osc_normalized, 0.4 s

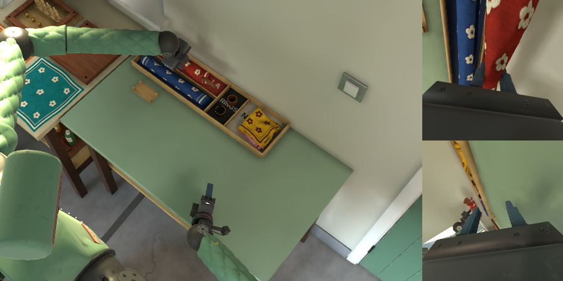R 561 -103 76, 77 48 -42, -45 -7 -89, 56. L 910 307 113, 38 -1 -93, 93 0 38, 29. Base. Camera 16 -562 1809, 36 30 -88, 64 -77 0

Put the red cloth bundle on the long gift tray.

[0.000, 0.000, 0.000, 0.000, 0.000, 0.000, -0.02, 0.221, 0.120, -0.049, -0.003, -0.053, -0.001, 0.53, 0.000, 0.000, 0.000]
